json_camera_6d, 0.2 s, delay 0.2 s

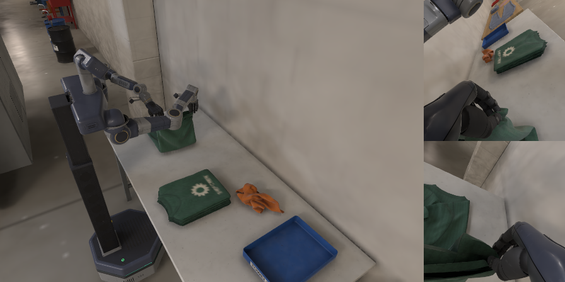R -146 -195 1954, 1 83 55, -10 -55 83, 0, tips 15 44 122, 17 58 126, 3 56 124, -12 52 121, -27 53 109. L -361 -119 1851, 8 84 53, -77 -29 57, 0, tips 16 -47 121, 20 -61 126, 4 -57 125, -13 -53 122, -28 -55 109. Base. Camera 1231, -1 -81 -59
{"right": {"position": [-0.146, -0.195, 1.954], "rotation": [-0.995, 0.069, -0.077, -0.103, -0.547, 0.831], "gripper": 0.000, "thumb": [0.015, 0.044, 0.122], "index": [0.017, 0.058, 0.126], "middle": [0.003, 0.056, 0.124], "ring": [-0.012, 0.052, 0.121], "little": [-0.027, 0.053, 0.109]}, "left": {"position": [-0.361, -0.119, 1.851], "rotation": [-0.631, 0.460, -0.624, -0.771, -0.285, 0.569], "gripper": 0.000, "thumb": [0.016, -0.047, 0.121], "index": [0.020, -0.061, 0.126], "middle": [0.004, -0.057, 0.125], "ring": [-0.013, -0.053, 0.122], "little": [-0.028, -0.055, 0.109]}, "base": [0.000, 0.000, 0.000]}

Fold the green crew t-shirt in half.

{"right": {"position": [-0.155, -0.212, 1.960], "rotation": [-0.995, 0.069, -0.078, -0.103, -0.542, 0.834], "gripper": 0.000, "thumb": [0.019, 0.071, 0.108], "index": [0.020, 0.039, 0.117], "middle": [0.004, 0.049, 0.121], "ring": [-0.012, 0.052, 0.121], "little": [-0.027, 0.054, 0.109]}, "left": {"position": [-0.370, -0.136, 1.857], "rotation": [-0.631, 0.457, -0.626, -0.771, -0.282, 0.571], "gripper": 0.000, "thumb": [0.020, -0.072, 0.107], "index": [0.020, -0.040, 0.118], "middle": [0.005, -0.050, 0.121], "ring": [-0.013, -0.054, 0.122], "little": [-0.028, -0.056, 0.109]}, "base": [0.000, 0.000, 0.000]}
